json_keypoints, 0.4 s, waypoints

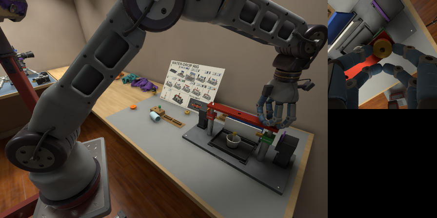R 962 -148 972, 1 0 -100, -32 -95 0, 30, tips 17 -22 145, 18 24 146, -18 7 141, -18 -8 141. Base. Camera 489 -401 1291, 30 80 -52, 92 -38 -6
{"arm": {"points": [961.4, -148.0, 1092.4, 970.5, -124.6, 972.4, 954.4, -172.0, 972.4], "thumb": [17.1, -22.2, 145.2], "index": [18.4, 23.8, 146.4], "middle": [-18.4, 7.5, 141.1], "ring": [-18.4, -7.5, 141.1]}, "base": [0.0, 0.0, 0.000]}

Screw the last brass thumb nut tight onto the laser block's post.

{"arm": {"points": [961.4, -148.0, 1092.1, 972.4, -117.3, 972.1, 952.1, -179.3, 972.1], "thumb": [18.2, -30.9, 147.1], "index": [18.4, 30.0, 147.0], "middle": [-18.4, 27.4, 146.1], "ring": [-18.4, -27.4, 146.1]}, "base": [0.3, 0.1, 0.000]}
